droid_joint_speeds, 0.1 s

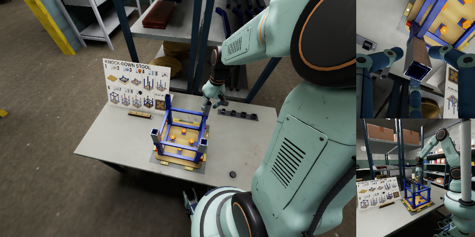R joints 6 11 113 3 48 -74, 411 -37 276, 0 2 -100, 41 91 2, 45, tips 0 -29 146, 27 15 146, -28 15 146. Torso joints 267. Base. Camera 42 195 783, 54 -12 -84, -21 -98 0

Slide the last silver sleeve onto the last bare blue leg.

[0.11, 0.10, -0.60, 0.00, 0.50, -0.17, 0.65, 0.000, 0.000, 0.000, 0.000, 0.000, 0.000, 0.000, 0.000, 0.000, 0.000, 0.000, 0.000, 0.00]
